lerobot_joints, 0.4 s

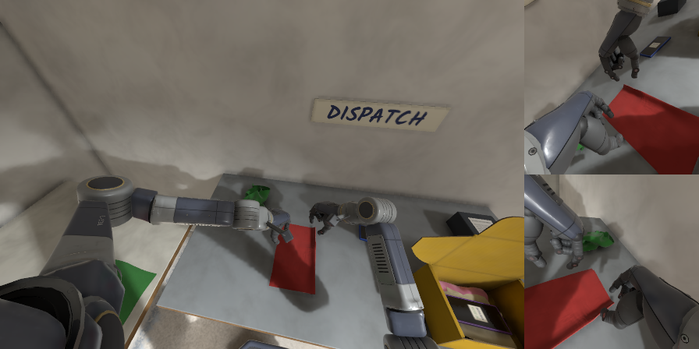R joints 26 28 -34 90 38 -80 -15, 519 -109 97, -10 16 -98, 84 54 0, 21, tips 15 22 124, 15 71 126, 7 44 74, -10 40 66, -22 39 60. L joints 33 76 -109 102 43 -46 63, 461 9 96, -7 -13 -99, -88 47 0, 21, tips 15 -22 124, 15 -72 125, 6 -44 74, -10 -41 66, -22 -39 59. Torso joints 618. Base. Head 10 42. Camera 116 15 685, 73 13 -67, 17 -98 0
{"right_j1.pos": 26.4, "right_j2.pos": 27.7, "right_j3.pos": -34.4, "right_j4.pos": 90.3, "right_j5.pos": 38.1, "right_j6.pos": -80.4, "right_j7.pos": -15.3, "right_grip.pos": 21, "right_thumb_x.pos": 15.3, "right_thumb_y.pos": 22.1, "right_thumb_z.pos": 124.3, "right_index_x.pos": 15.0, "right_index_y.pos": 71.4, "right_index_z.pos": 125.5, "right_middle_x.pos": 6.7, "right_middle_y.pos": 43.8, "right_middle_z.pos": 73.9, "right_ring_x.pos": -9.8, "right_ring_y.pos": 40.2, "right_ring_z.pos": 65.8, "right_little_x.pos": -21.6, "right_little_y.pos": 39.4, "right_little_z.pos": 59.6, "left_j1.pos": 33.3, "left_j2.pos": 76.0, "left_j3.pos": -109.1, "left_j4.pos": 102.0, "left_j5.pos": 43.0, "left_j6.pos": -46.1, "left_j7.pos": 63.3, "left_grip.pos": 22, "left_thumb_x.pos": 15.3, "left_thumb_y.pos": -21.8, "left_thumb_z.pos": 124.1, "left_index_x.pos": 15.0, "left_index_y.pos": -71.9, "left_index_z.pos": 124.8, "left_middle_x.pos": 6.3, "left_middle_y.pos": -43.6, "left_middle_z.pos": 73.8, "left_ring_x.pos": -10.0, "left_ring_y.pos": -40.5, "left_ring_z.pos": 65.7, "left_little_x.pos": -21.6, "left_little_y.pos": -38.9, "left_little_z.pos": 59.4, "t1.pos": 617.5, "forward.pos": 0.0, "left.pos": 0.0, "turn_left.pos": 0.0, "pan.pos": 10.0, "tilt.pos": 42.1}

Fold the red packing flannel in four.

{"right_j1.pos": 25.3, "right_j2.pos": 24.0, "right_j3.pos": -34.3, "right_j4.pos": 93.4, "right_j5.pos": 31.9, "right_j6.pos": -77.9, "right_j7.pos": -6.3, "right_grip.pos": 21, "right_thumb_x.pos": 15.4, "right_thumb_y.pos": 21.8, "right_thumb_z.pos": 124.3, "right_index_x.pos": 14.9, "right_index_y.pos": 71.1, "right_index_z.pos": 125.5, "right_middle_x.pos": 6.6, "right_middle_y.pos": 43.3, "right_middle_z.pos": 74.1, "right_ring_x.pos": -9.8, "right_ring_y.pos": 40.1, "right_ring_z.pos": 65.8, "right_little_x.pos": -21.4, "right_little_y.pos": 39.4, "right_little_z.pos": 59.7, "left_j1.pos": 30.9, "left_j2.pos": 74.0, "left_j3.pos": -106.6, "left_j4.pos": 96.2, "left_j5.pos": 41.7, "left_j6.pos": -47.8, "left_j7.pos": 68.0, "left_grip.pos": 22, "left_thumb_x.pos": 15.3, "left_thumb_y.pos": -21.7, "left_thumb_z.pos": 124.7, "left_index_x.pos": 15.4, "left_index_y.pos": -72.2, "left_index_z.pos": 125.6, "left_middle_x.pos": 6.6, "left_middle_y.pos": -43.4, "left_middle_z.pos": 73.5, "left_ring_x.pos": -10.0, "left_ring_y.pos": -40.6, "left_ring_z.pos": 65.8, "left_little_x.pos": -21.1, "left_little_y.pos": -38.9, "left_little_z.pos": 58.7, "t1.pos": 617.8, "forward.pos": 0.1, "left.pos": 0.2, "turn_left.pos": 0.0, "pan.pos": 10.0, "tilt.pos": 42.1}
